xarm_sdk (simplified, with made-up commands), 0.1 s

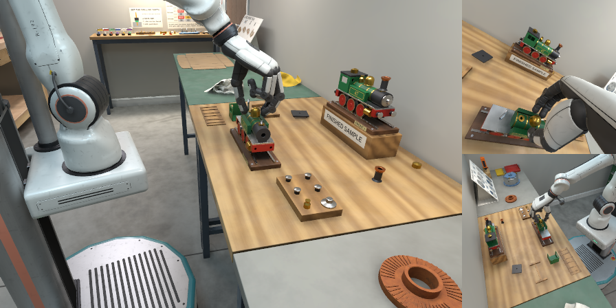R 486 -166 981, -1 0 -100, 86 -51 -1, 33, tips 21 39 177, 33 94 178, 9 93 178, -14 57 93, -31 55 84. Base. Camera 89 -829 1260, 39 79 -48, 90 -44 1
arm.set_servo_cartesian([486.4, -165.6, 980.7, -179.4, 0.3, 59.6])
arm.set_gripper_position(207)
arm.move_thumb(21.5, 38.9, 176.8)
arm.move_index(33.5, 93.6, 177.6)
arm.move_middle(9.1, 93.3, 177.6)
arm.move_ring(-13.9, 56.8, 93.3)
arm.move_little(-30.7, 55.3, 84.2)
base.move(0.0, 0.0, 0.0)

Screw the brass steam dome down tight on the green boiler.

arm.set_servo_cartesian([486.1, -166.6, 980.4, -179.7, 0.0, 67.1])
arm.set_gripper_position(208)
arm.move_thumb(21.6, 39.0, 176.8)
arm.move_index(33.3, 92.8, 177.6)
arm.move_middle(9.1, 93.2, 177.6)
arm.move_ring(-13.9, 56.8, 92.9)
arm.move_little(-29.9, 55.4, 83.8)
base.move(0.1, 0.1, 0.0)
